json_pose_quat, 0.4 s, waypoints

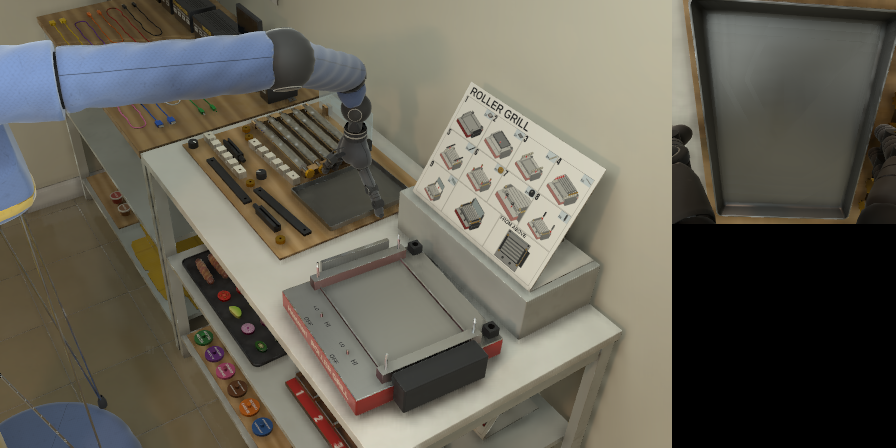R 936 -250 902, -1 1 -100, 10 99 1, 152, tips 0 -119 157, 15 118 161, -15 118 161. Base. Camera -150 -1535 2160, 48 61 -63, 78 -62 0
{"arm": {"position": [0.936, -0.250, 0.902], "rotation": [0.003, -0.050, -0.999, -0.005], "gripper": 0.152, "thumb": [0.000, -0.119, 0.157], "index": [0.015, 0.118, 0.161], "middle": [-0.015, 0.118, 0.161]}, "base": [0.000, 0.000, 0.000]}

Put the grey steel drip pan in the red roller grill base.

{"arm": {"position": [0.936, -0.250, 0.898], "rotation": [0.001, -0.050, -0.999, -0.004], "thumb": [0.000, -0.119, 0.156], "index": [0.015, 0.118, 0.160], "middle": [-0.015, 0.118, 0.160]}}
